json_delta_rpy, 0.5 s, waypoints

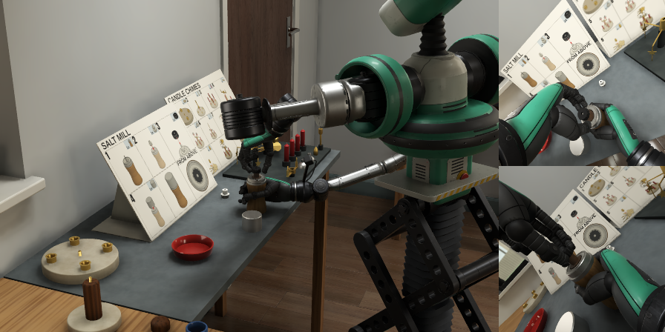R 426 285 65, 2 99 -10, 100 -2 5, 0, tips 16 36 121, 20 59 123, 5 40 115, -12 51 120, -28 88 109. L 423 243 139, -1 0 -100, -85 -53 1, 28, tips 14 -25 124, 24 -68 125, 6 -67 125, -10 -43 56, -22 -41 52. Base. Camera -1098 1409 899, 75 -56 -37, -60 -80 0

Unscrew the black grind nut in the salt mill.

{"right": {"position": {"x": 0.7, "y": -0.4, "z": 0.0}, "rotation": {"roll": -0.3, "pitch": 0.0, "yaw": -0.1}, "thumb": {"thumb_x": 1.7, "thumb_y": 28.2, "thumb_z": -12.1}, "index": {"index_x": 0.0, "index_y": -16.0, "index_z": -5.0}, "middle": {"middle_x": 0.0, "middle_y": -5.0, "middle_z": -3.8}, "ring": {"ring_x": -0.2, "ring_y": -1.8, "ring_z": -0.6}, "little": {"little_x": 1.1, "little_y": 0.5, "little_z": -0.2}}, "left": {"position": {"x": -0.9, "y": 0.0, "z": -0.1}, "rotation": {"roll": -0.4, "pitch": 0.0, "yaw": -55.6}, "grip": 0.34, "thumb": {"thumb_x": 0.1, "thumb_y": 1.5, "thumb_z": 0.0}, "index": {"index_x": 0.0, "index_y": -1.9, "index_z": 0.0}, "middle": {"middle_x": 0.0, "middle_y": -3.3, "middle_z": -0.2}, "ring": {"ring_x": 0.0, "ring_y": 1.8, "ring_z": 7.2}, "little": {"little_x": 1.1, "little_y": 2.7, "little_z": 6.4}}}
